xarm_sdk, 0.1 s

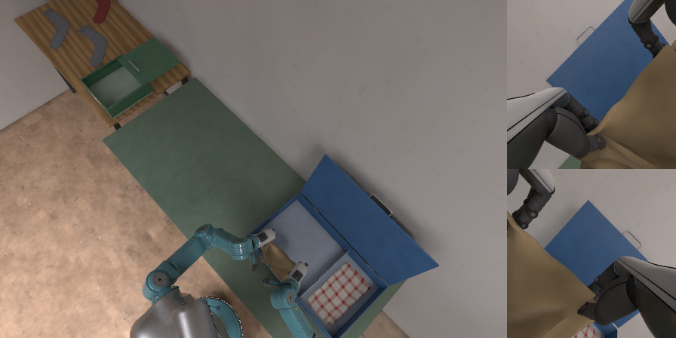R 527 -74 368, 24 3 -97, 96 13 24, 4, tips 16 34 124, 22 52 126, 4 54 124. L 524 99 368, 24 -2 -97, -97 8 -24, 2, tips 15 -31 125, 22 -48 125, 2 -48 126. Base. Camera 215 -55 1827, 30 28 -91, 76 -65 4
right.set_servo_cartesian([527.4, -74.0, 367.7, 166.0, -0.1, 97.5])
right.set_gripper_position(39)
right.move_thumb(15.7, 33.9, 124.5)
right.move_index(22.0, 52.1, 126.2)
right.move_middle(3.8, 54.4, 124.4)
left.set_servo_cartesian([524.1, 99.4, 367.7, -166.0, 0.1, -94.8])
left.set_gripper_position(18)
left.move_thumb(14.6, -31.0, 124.8)
left.move_index(21.7, -47.7, 124.8)
left.move_middle(1.9, -48.3, 126.0)
base.move(0.0, 0.0, 0.0)

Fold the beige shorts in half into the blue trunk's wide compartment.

right.set_servo_cartesian([527.9, -73.7, 368.0, 166.0, -0.1, 97.4])
right.set_gripper_position(0)
right.move_thumb(18.7, 66.8, 109.5)
right.move_index(18.7, 27.7, 114.0)
right.move_middle(4.4, 47.4, 120.4)
left.set_servo_cartesian([524.4, 101.5, 367.3, -166.0, 0.2, -94.8])
left.set_gripper_position(0)
left.move_thumb(18.5, -66.8, 109.7)
left.move_index(18.5, -26.3, 113.6)
left.move_middle(5.6, -36.6, 119.4)
base.move(-1.4, -12.9, -0.1)
